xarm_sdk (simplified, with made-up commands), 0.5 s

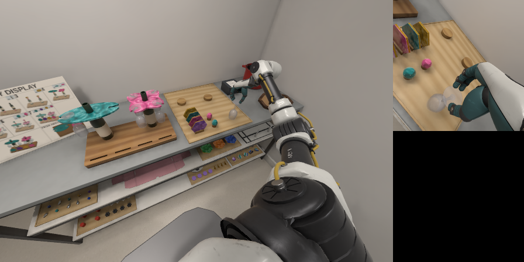R 484 -628 175, 0 -1 -100, 99 17 0, 32, tips 15 23 124, 23 68 125, 6 71 126, -10 41 58, -21 41 52. Base. Head -35 45. Camera 83 -54 622, 54 -40 -74, -57 -82 3
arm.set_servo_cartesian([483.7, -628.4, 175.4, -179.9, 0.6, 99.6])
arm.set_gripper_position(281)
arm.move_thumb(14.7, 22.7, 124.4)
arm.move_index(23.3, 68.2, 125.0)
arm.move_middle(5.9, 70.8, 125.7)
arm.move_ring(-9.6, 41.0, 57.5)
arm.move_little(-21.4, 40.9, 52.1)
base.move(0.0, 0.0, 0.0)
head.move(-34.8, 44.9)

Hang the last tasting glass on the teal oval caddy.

arm.set_servo_cartesian([523.8, -538.5, 236.5, -180.2, 0.3, 100.0])
arm.set_gripper_position(149)
arm.move_thumb(15.7, 33.2, 122.5)
arm.move_index(22.8, 65.5, 124.6)
arm.move_middle(5.9, 66.2, 124.4)
arm.move_ring(-10.4, 42.8, 55.6)
arm.move_little(-21.4, 41.4, 51.1)
base.move(0.1, 0.0, 0.0)
